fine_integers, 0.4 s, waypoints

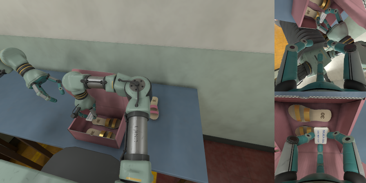R 414 116 142, -1 -1 -100, 48 88 -1, 38, tips 0 -26 146, 25 15 146, -22 13 146. L 386 238 287, -22 -71 -67, 87 -45 19, 46, tips 0 31 146, 27 -16 147, -27 -16 147. Base. Camera 81 -241 721, 68 19 -71, 23 -97 -4
41429,11646,14182,-7813,-30401,197,3775,0,-2589,14646,2458,1530,14572,-2239,1277,14581,38606,23777,28734,21391,11887,-7895,4640,0,3088,14635,2712,-1565,14660,-2712,-1585,14672,0,0,0

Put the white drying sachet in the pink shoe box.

41567,12629,6246,-8065,-30374,85,2278,100,-1693,14298,1372,503,14071,-1821,1129,14435,44541,25325,31276,15953,16222,-12002,4691,0,3109,14640,2765,-1590,14704,-2659,-1533,14642,1,15,-1
